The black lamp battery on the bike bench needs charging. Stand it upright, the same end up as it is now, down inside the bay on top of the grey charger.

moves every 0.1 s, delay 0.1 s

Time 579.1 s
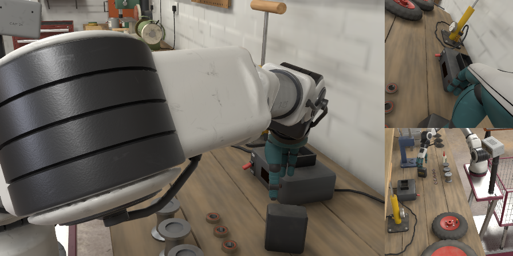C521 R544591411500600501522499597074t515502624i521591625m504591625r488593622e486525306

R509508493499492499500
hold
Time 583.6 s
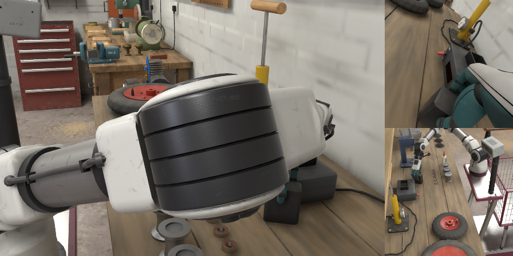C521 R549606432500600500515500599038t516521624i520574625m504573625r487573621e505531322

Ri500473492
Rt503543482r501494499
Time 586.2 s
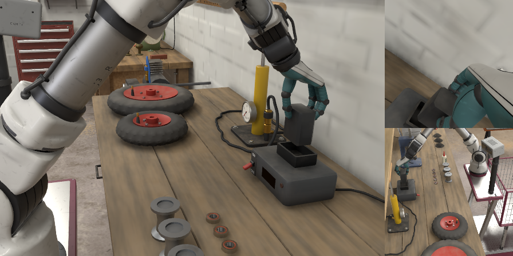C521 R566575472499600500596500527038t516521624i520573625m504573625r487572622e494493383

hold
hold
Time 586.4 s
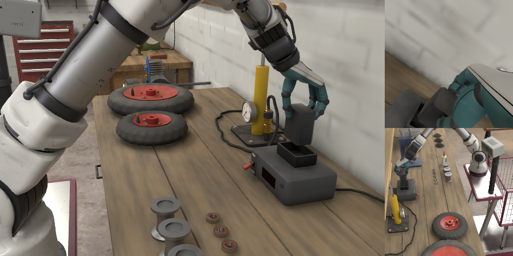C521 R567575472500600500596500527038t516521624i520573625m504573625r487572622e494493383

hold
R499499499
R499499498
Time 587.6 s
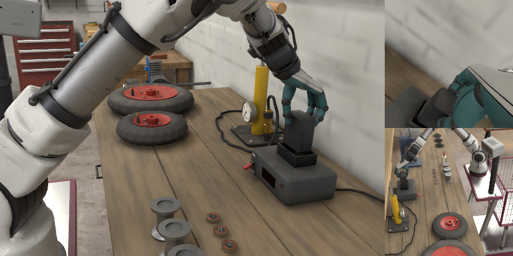C521 R567581473500600500594500533038t514521624i520573625m504573625r487573622e500498380

R499512501e511511497
R499511500e507507500
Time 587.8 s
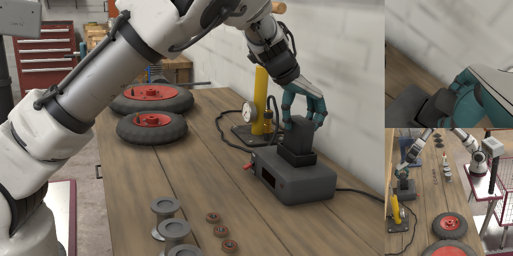C521 R567583473500600500594500533038t514521624i520573625m504573626r487573622e502500379

R498508501e506507500
R499505500e507508498
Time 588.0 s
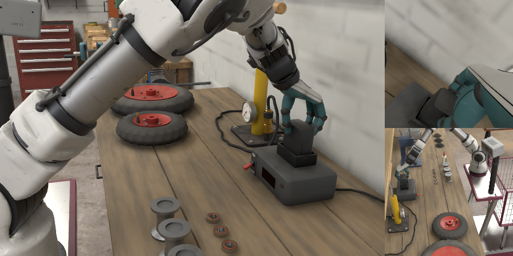C521 R567586473500600500594500533038t514521624i520573625m504573626r487573622e504502379

R499501500
hold
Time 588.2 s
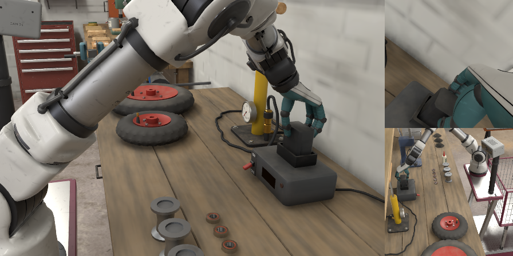C521 R567587473500600500594500534038t514521624i520573625m504573625r487573622e505503378

hold
Rt501533489i500480495m500489497r501494499
R499499500t500512498i500493499m500496499r500498500
Rt500499500i500501500m500501500r500501500
Rt500497500i500503500m500503500r500503500
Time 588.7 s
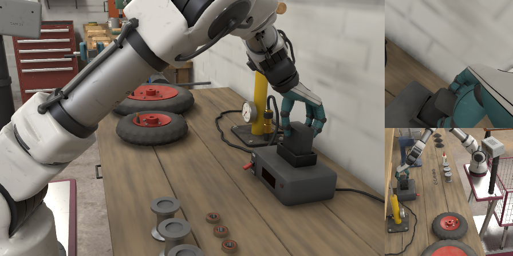C521 R567587473500600500594500533039t514519624i521573625m504574626r487574622e504503378

Rt500496500i500505500m500505500r500505500
R499498500t500484499i500517499m500517499r500515499
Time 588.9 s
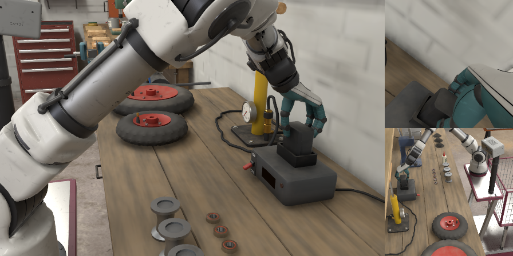C521 R567587473500600500594500533044t514517624i521576625m504576626r487576622e505503378

R499496500t500477500i500523500m500523500r500519500
R499492501t501483500i500516500m500516500r500517499
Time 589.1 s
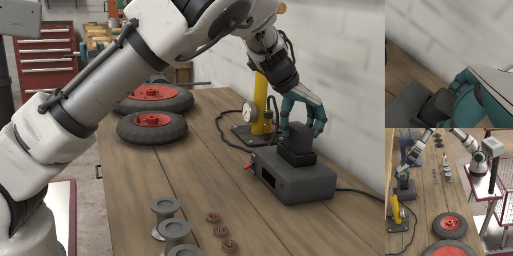C521 R567587473500600500594500533063t514508624i521586625m504586625r487585622e504503378

R499484501t501493500
R498476500
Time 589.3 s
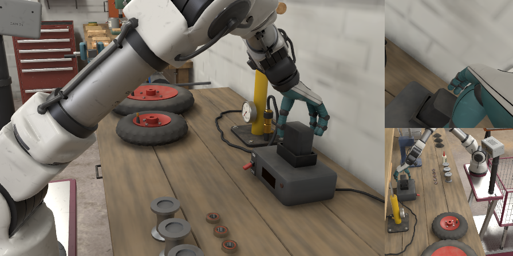C521 R567586473499600500594500533085t515497625i521597626m504597626r487594622e504503378

R496467500r500501500
R494461500
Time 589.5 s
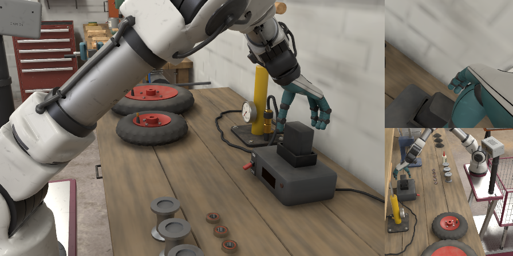C521 R567581473500600500594500533086t515496625i521597626m504597626r487597621e503501377

R489457498
R484459496
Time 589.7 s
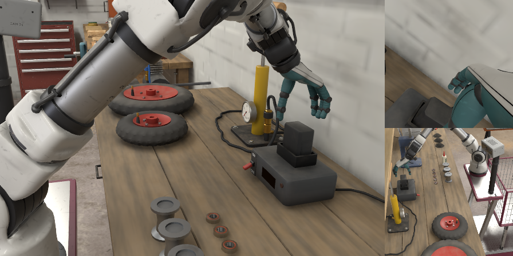C521 R566571472500600500594500533086t515496625i521597625m504597626r487598621e498497376

R480468495
R480477495
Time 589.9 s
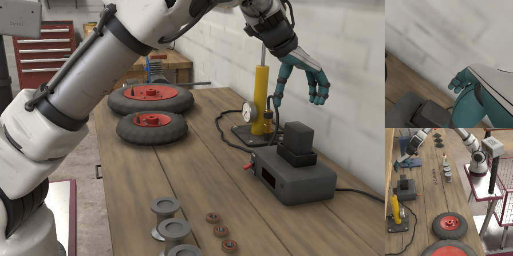C521 R563565472500600500594500533086t515496625i521597625m504597626r487598621e496495375

R487488497
hold
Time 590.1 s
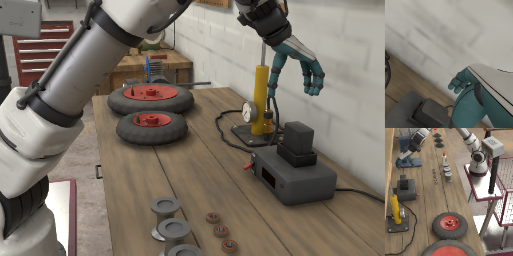C521 R558559470500600500594500533086t515496625i521597625m504597626r487598621e492491373

R499499500
hold
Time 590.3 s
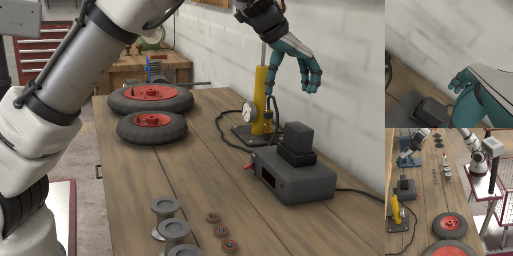C521 R558559470500600500594500533086t515496625i521597625m504597626r487598621e492491373

hold
hold
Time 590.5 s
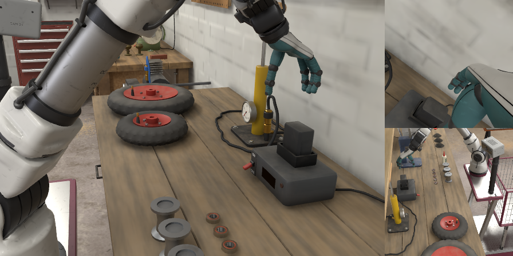C521 R558559470500600500594500533086t515496625i521597625m504597626r487598621e492491373

R499498501
hold
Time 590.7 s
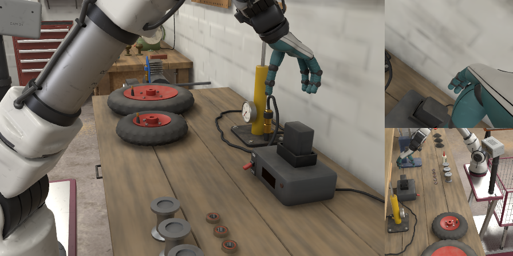C521 R558559470500600500594500533086t515496625i521597625m504597626r487598621e492491373

R498498501
hold
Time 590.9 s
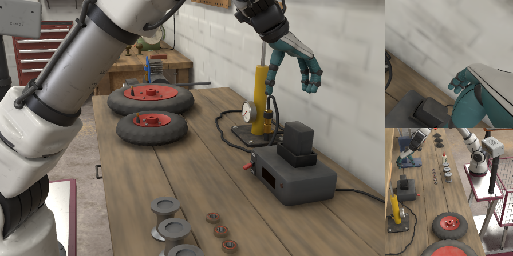C521 R558559470500600500594500533086t515496625i521597625m504597626r487598621e492491373

hold
hold
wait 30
done
